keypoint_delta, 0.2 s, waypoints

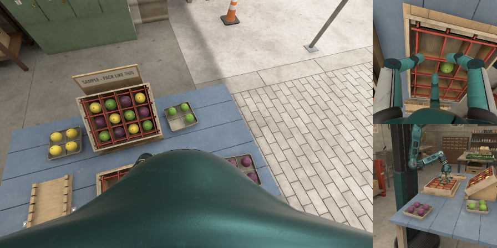R -151 753 155, 0 100 -1, -5 -1 -100, 53, tips 0 -35 152, 30 18 152, -30 17 152. Base. Camera 868, 0 88 47, 100 0 0

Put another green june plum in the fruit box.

R526500553505500498499501507t500501500i500500500m500500500 B500500500
